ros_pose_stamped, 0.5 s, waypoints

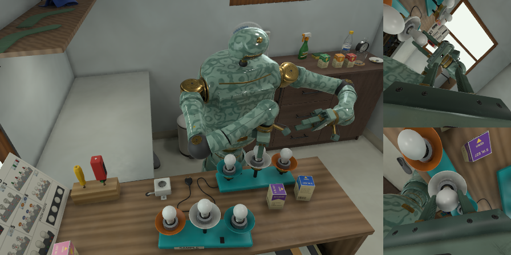R 371 -36 188, 0 -1 -100, 86 -52 0, 48. L 400 117 304, 2 -100 0, 50 1 87, 42. Base. Camera 1064 -539 949, -76 22 -61, 31 95 -3
right_pose: {position: {x: 0.3708, y: -0.0365, z: 0.1878}, orientation: {x: 0.871, y: 0.492, z: -0.003, w: 0.004}}
right_gripper: {position: 0.0484}
left_pose: {position: {x: 0.3997, y: 0.1169, z: 0.3043}, orientation: {x: 0.682, y: 0.189, z: -0.178, w: 0.684}}
left_gripper: {position: 0.0419}
base: {forward: 0.0000, left: 0.0000, turn_left: 0.000}

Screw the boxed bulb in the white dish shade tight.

right_pose: {position: {x: 0.3691, y: -0.0342, z: 0.1884}, orientation: {x: 0.690, y: 0.724, z: -0.002, w: 0.005}}
right_gripper: {position: 0.0584}
left_pose: {position: {x: 0.3994, y: 0.1173, z: 0.3044}, orientation: {x: 0.682, y: 0.188, z: -0.179, w: 0.684}}
base: {forward: 0.0001, left: -0.0001, turn_left: 0.000}
